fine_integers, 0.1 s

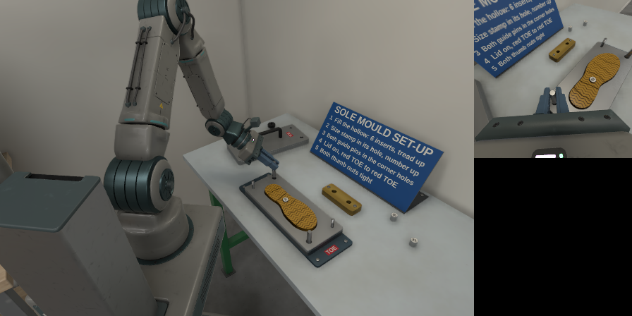R 427 -237 90, -4 -75 -66, -100 5 0, 10. Base. Camera -366 -316 711, 78 20 -59, 18 -98 -9
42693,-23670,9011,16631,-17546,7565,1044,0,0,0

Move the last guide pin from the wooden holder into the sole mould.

42695,-23669,8805,16630,-17546,7567,41,-9,0,-1
